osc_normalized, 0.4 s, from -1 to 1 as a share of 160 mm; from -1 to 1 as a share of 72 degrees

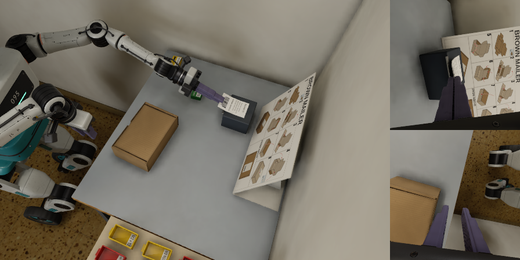R 437 -82 171, 3 21 -98, -99 16 0, 27. L 861 199 93, 93 -22 -31, 30 -7 95, 0. Base. Camera 847 -521 1010, -6 52 -85, 99 16 3

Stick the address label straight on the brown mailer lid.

[0.000, 0.000, 0.000, 0.000, 0.000, 0.000, 0.58, -0.079, 0.017, 0.345, 0.000, 0.000, 0.000, 1.00, 0.000, 0.000, 0.000]
